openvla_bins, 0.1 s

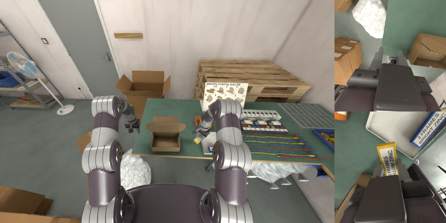R 255 199 861, 1 72 70, 68 51 -53, 39. L -239 151 841, 0 70 71, 100 1 -1, 40. Base. Camera 843, 0 -71 -70

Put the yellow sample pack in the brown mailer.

111 129 121 128 127 127 98 128 128 128 128 128 128 107 128 128 128
